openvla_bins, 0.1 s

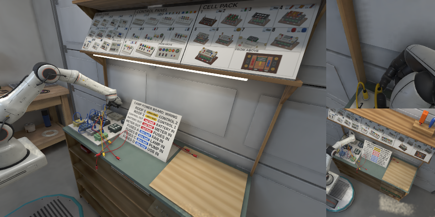R -504 -16 1373, -57 61 55, 43 -35 83, 0, tips 22 51 154, 26 78 157, 9 64 89, -14 61 79, -31 60 72. Base. Camera 662, 6 -91 -40

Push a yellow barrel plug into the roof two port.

128 128 128 128 128 128 0 128 128 128 128 128 128 128 128 128 128 128 128 128 128 128 128 128 128
